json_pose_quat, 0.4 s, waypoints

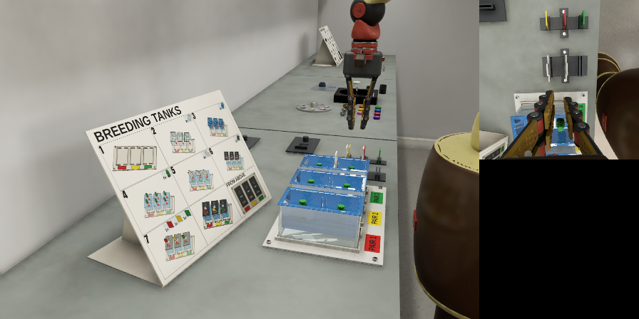R 355 -159 171, 0 2 -100, -100 0 0, 16. Base. Camera 315 1013 479, 28 -90 -34, -95 -30 -1
{"arm": {"position": [0.355, -0.159, 0.171], "rotation": [0.007, -0.705, 0.709, 0.007], "gripper": 0.016}, "base": [0.000, 0.000, 0.000]}

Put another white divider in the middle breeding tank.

{"arm": {"position": [0.336, -0.209, 0.129], "rotation": [0.000, -0.705, 0.709, 0.002]}}
